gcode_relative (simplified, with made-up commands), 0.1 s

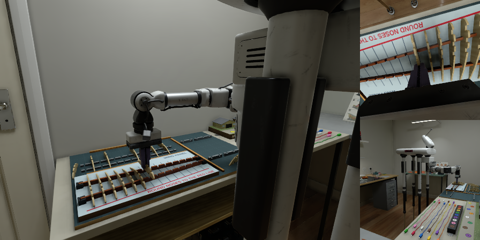R 595 134 76, 0 0 -100, 1 100 0, 3. Base. Camera -5 346 388, 84 -49 -24, -51 -86 0

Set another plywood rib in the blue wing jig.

G91 G1 X0.4 Y0.2 Z-1.6 A0.0 B0.0 C0.0 S0.0
